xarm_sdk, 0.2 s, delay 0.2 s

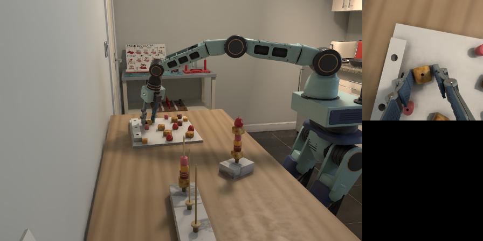R 738 -296 41, 16 -30 -94, -87 -50 0, 44. Base. Camera 794 1160 504, -14 -94 -31, -99 15 -1
arm.set_servo_cartesian([737.7, -296.2, 41.4, 179.7, -19.7, -60.1])
arm.set_gripper_position(270)
base.move(0.0, 0.0, 0.0)

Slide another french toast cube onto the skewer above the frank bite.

arm.set_servo_cartesian([737.6, -296.1, 41.3, 179.7, -19.7, -60.1])
arm.set_gripper_position(178)
